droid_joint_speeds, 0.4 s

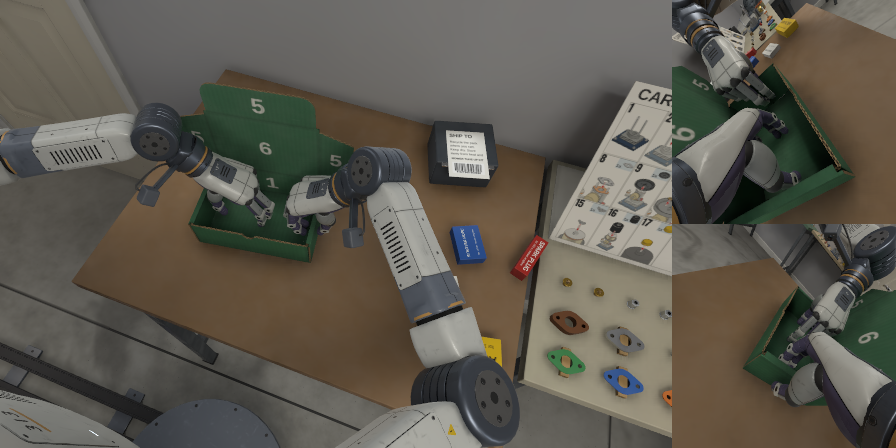R joints 54 37 -53 89 92 -79 -60, 528 -119 833, 3 2 -100, -15 99 2, 15, tips 15 28 124, 23 58 124, 6 59 124, -10 43 54, -22 42 50. L joints 64 32 -75 95 84 -57 -28, 518 19 817, 2 -1 -100, -13 99 -2, 63, tips 14 -8 124, 23 -85 126, 6 -86 126, -10 -41 65, -21 -39 58. Torso joints 632. Camera 189 -283 1513, 47 16 -87, 34 -94 1

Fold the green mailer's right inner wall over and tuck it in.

[0.04, 0.01, 0.02, 0.04, 0.02, -0.04, 0.05, 1.00, 0.003, 0.022, -0.008, -0.002, -0.008, -0.004, 0.000, -0.007, -0.005, 0.000, 0.000, 0.000, 0.000, 0.000, 0.000, 0.00, 0.01, 0.00, 0.02, -0.01, 0.00, 0.01, 0.35, 0.000, 0.000, 0.000, 0.000, 0.000, 0.000, 0.000, 0.000, 0.000, 0.000, 0.000, 0.000, 0.000, 0.000, 0.000, 0.000]
